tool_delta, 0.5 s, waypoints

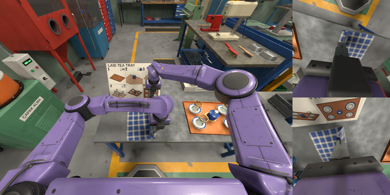R 39 517 466, -3 100 7, 100 3 8, 3. L 61 518 222, 0 100 0, -100 0 -8, 2. Base. Head 0 50. Camera 1463, 0 77 64, 100 0 0

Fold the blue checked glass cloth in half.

R501509498500500500502 L500491498501500500498 B500500500
